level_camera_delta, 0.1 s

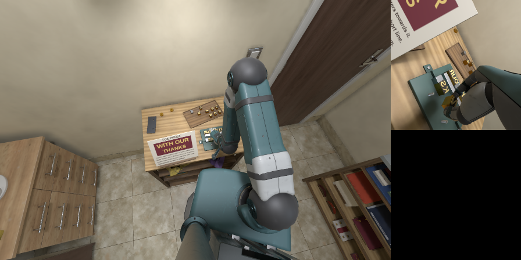R 130 876 366, 22 97 9, -47 3 88, 7, tips 15 31 124, 16 64 125, 7 44 63. Base. Head 14 63. Camera 950, 0 89 45, 100 0 0

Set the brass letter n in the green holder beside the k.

R508529490499501500493t501509497i501492497m500500500 B500500500 E499500
